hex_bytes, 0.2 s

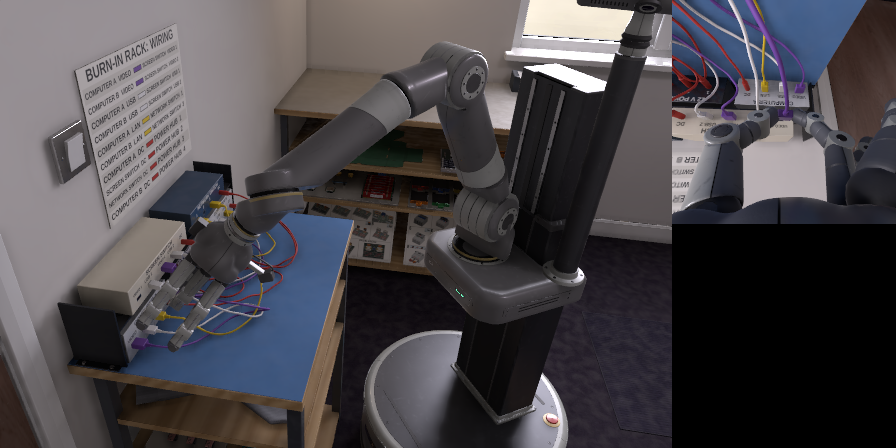R -261 626 768, -63 77 4, -11 -3 -99, 13, tips 0 -18 175, 30 126 156, 0 19 178, -30 121 160. Base. Camera 756, 1 52 85, 100 -3 0

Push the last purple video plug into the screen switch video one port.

7707D29298877A4859FFF800800800800800800800800800800800800800800800
